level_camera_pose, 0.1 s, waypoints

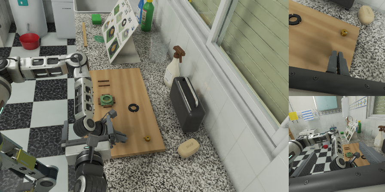R -101 570 442, -19 7 98, 98 -8 20, 110. L 8 840 588, 68 67 30, 40 0 -92, 4. Base. Camera 1798, 8 70 71, 99 -11 0
R475643361481507598598492520110 L502710397568567530540500408004 B500500500

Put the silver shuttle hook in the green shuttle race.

L501706400572567520527500404000
